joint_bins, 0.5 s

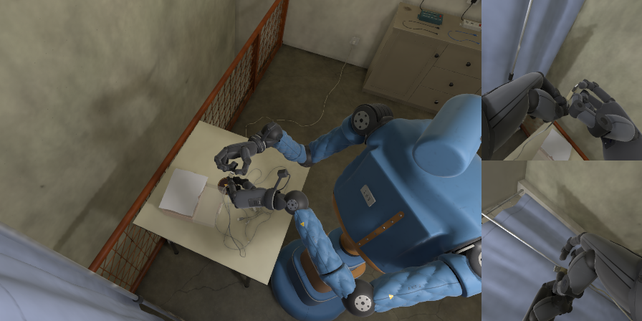R joints 20 15 11 126 42 -59 77, 534 -244 1567, 54 84 0, 84 -54 -1, 13, tips 17 26 108, 26 67 109, 6 44 74, -13 40 66. L joints 71 -4 -71 86 18 -55 126, 529 -242 1518, 16 -90 -40, -98 -17 0, 0, tips 17 -40 124, 24 -49 124, 6 -45 63, -14 -43 56. Torso joints 755. Camera 690 181 2377, -21 -48 -85, -93 37 3

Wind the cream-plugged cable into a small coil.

118 143 157 138 157 106 147 71 128 120 130 129 137 130 128 128 128 128 128 128 128 128 128 128 128 128 128 0 128 128 128 128 128 128 128 128 128 128 128 128 128
